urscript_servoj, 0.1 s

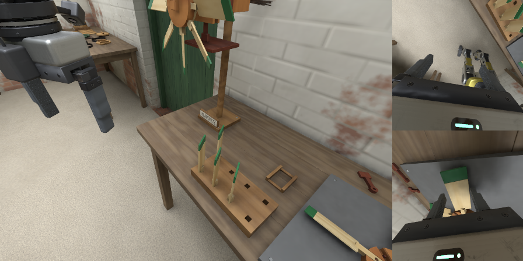R joints -42 33 41 119 52 -65 -75, 280 -483 52, 51 -6 -86, -75 46 -47, 58. L joints 5 120 23 127 -50 92 -137, 278 293 376, 0 0 -100, 0 -100 0, 110. Torso joints 455. Base. Camera 121 29 539, 73 26 -63, 34 -94 0
servoj([-0.7396, 0.5706, 0.7146, 2.0835, 0.9018, -1.1287, -1.3052]) # right
rq_move(121) # right
servoj([0.0812, 2.0859, 0.3989, 2.2204, -0.8765, 1.6014, -2.3960]) # left
rq_move(0) # left
set_torso([0.455])
set_base([0.000, 0.000, 0.0000])

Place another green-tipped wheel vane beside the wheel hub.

servoj([-0.7843, 0.5650, 0.7782, 2.1370, 0.9390, -1.1602, -1.3018]) # right
